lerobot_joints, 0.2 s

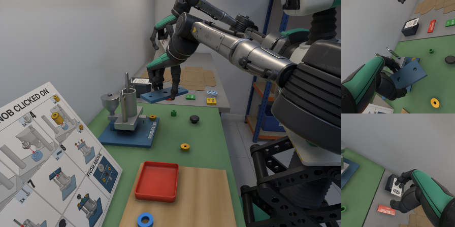R joints 123 51 -84 96 -102 85 -133, 590 -213 270, 0 0 -100, 100 -5 0, 42, tips 15 18 124, 24 75 125, 6 76 125, -10 40 66, -22 39 59. L joints 128 58 -99 119 91 -60 28, 499 106 192, 4 -1 -100, -80 60 -4, 50, tips 15 -14 124, 24 -80 125, 6 -80 125, -10 -43 56, -22 -42 51. Torso joints 178. Base. Camera 358 685 422, 19 -87 -46, -98 -22 2
{"right_j1.pos": 122.9, "right_j2.pos": 51.4, "right_j3.pos": -84.4, "right_j4.pos": 96.3, "right_j5.pos": -102.1, "right_j6.pos": 85.5, "right_j7.pos": -132.7, "right_grip.pos": 44, "right_thumb_x.pos": 15.0, "right_thumb_y.pos": 18.3, "right_thumb_z.pos": 124.2, "right_index_x.pos": 24.0, "right_index_y.pos": 75.5, "right_index_z.pos": 125.1, "right_middle_x.pos": 6.3, "right_middle_y.pos": 75.5, "right_middle_z.pos": 125.0, "right_ring_x.pos": -10.2, "right_ring_y.pos": 40.3, "right_ring_z.pos": 66.0, "right_little_x.pos": -21.6, "right_little_y.pos": 38.8, "right_little_z.pos": 59.4, "left_j1.pos": 128.0, "left_j2.pos": 58.1, "left_j3.pos": -98.7, "left_j4.pos": 118.9, "left_j5.pos": 90.7, "left_j6.pos": -59.8, "left_j7.pos": 27.6, "left_grip.pos": 53, "left_thumb_x.pos": 14.9, "left_thumb_y.pos": -14.2, "left_thumb_z.pos": 124.3, "left_index_x.pos": 23.8, "left_index_y.pos": -79.5, "left_index_z.pos": 125.4, "left_middle_x.pos": 6.3, "left_middle_y.pos": -79.7, "left_middle_z.pos": 125.1, "left_ring_x.pos": -10.1, "left_ring_y.pos": -43.1, "left_ring_z.pos": 55.9, "left_little_x.pos": -22.0, "left_little_y.pos": -42.1, "left_little_z.pos": 50.8, "t1.pos": 178.1, "forward.pos": 0.0, "left.pos": 0.0, "turn_left.pos": 0.0}

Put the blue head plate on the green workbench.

{"right_j1.pos": 123.0, "right_j2.pos": 51.4, "right_j3.pos": -84.3, "right_j4.pos": 96.3, "right_j5.pos": -102.2, "right_j6.pos": 85.5, "right_j7.pos": -132.7, "right_grip.pos": 44, "right_thumb_x.pos": 14.9, "right_thumb_y.pos": 18.0, "right_thumb_z.pos": 124.1, "right_index_x.pos": 24.1, "right_index_y.pos": 75.9, "right_index_z.pos": 125.4, "right_middle_x.pos": 6.2, "right_middle_y.pos": 76.0, "right_middle_z.pos": 125.1, "right_ring_x.pos": -10.3, "right_ring_y.pos": 40.8, "right_ring_z.pos": 65.6, "right_little_x.pos": -21.2, "right_little_y.pos": 39.4, "right_little_z.pos": 58.6, "left_j1.pos": 124.7, "left_j2.pos": 63.6, "left_j3.pos": -98.1, "left_j4.pos": 123.0, "left_j5.pos": 94.7, "left_j6.pos": -56.7, "left_j7.pos": 16.2, "left_grip.pos": 37, "left_thumb_x.pos": 15.9, "left_thumb_y.pos": -32.2, "left_thumb_z.pos": 121.3, "left_index_x.pos": 22.8, "left_index_y.pos": -69.5, "left_index_z.pos": 124.4, "left_middle_x.pos": 6.3, "left_middle_y.pos": -71.7, "left_middle_z.pos": 123.1, "left_ring_x.pos": -10.2, "left_ring_y.pos": -43.3, "left_ring_z.pos": 55.8, "left_little_x.pos": -21.6, "left_little_y.pos": -42.1, "left_little_z.pos": 50.8, "t1.pos": 178.4, "forward.pos": 0.1, "left.pos": 0.0, "turn_left.pos": 0.0}
